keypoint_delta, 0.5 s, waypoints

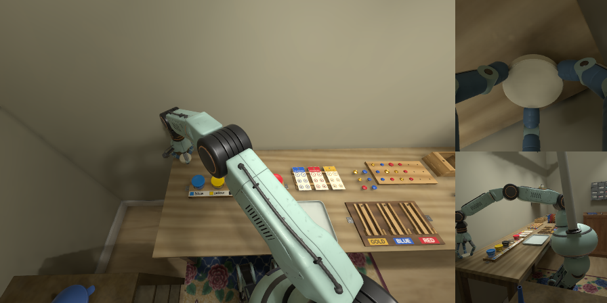R -212 684 500, 0 100 1, -45 -1 89, 51, tips 0 -32 145, 30 18 146, -29 17 146. Base. Camera 734, 0 79 62, 100 0 0

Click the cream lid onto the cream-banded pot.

R589444469494501513507501487t500529487i463478477m537478477 B500500500
